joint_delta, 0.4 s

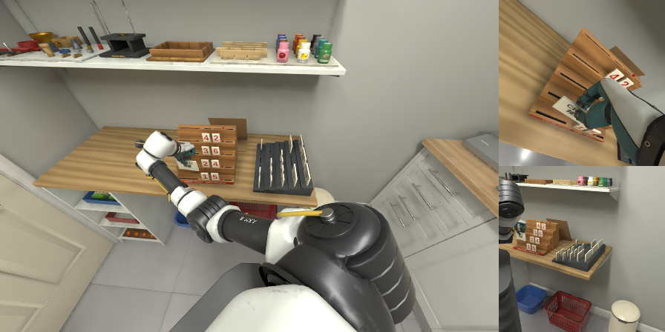R joints 47 -9 55 -40 -81 57, 648 -239 149, 2 -4 -100, 60 -80 5, 2, tips 15 38 124, 23 55 126, 6 54 125, -10 42 56, -22 42 51. Torso joints 441. Base. Head -45 46. Camera 51 -59 686, 49 -49 -72, -70 -71 0

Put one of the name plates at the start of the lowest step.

R496500395499619529498t502511496i499495498m500494498r500500500l500500500 B500500500 E501500
